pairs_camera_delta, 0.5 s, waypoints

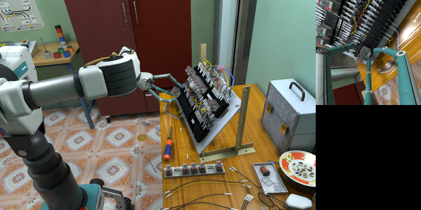R 81 -52 1077, 84 35 41, -52 74 42, 51, tips 0 -50 200, 19 12 199, -19 12 199. Base. Camera 672, -11 -81 -57

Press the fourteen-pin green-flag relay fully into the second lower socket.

position x=+0 y=+0 z=+0 grip=-8 thumb thumb_x=+0 thumb_y=+7 thumb_z=+0 index index_x=-2 index_y=-2 index_z=+1 middle middle_x=+2 middle_y=-2 middle_z=+1 | base forward=+0 left=+0 turn_left=+0.0
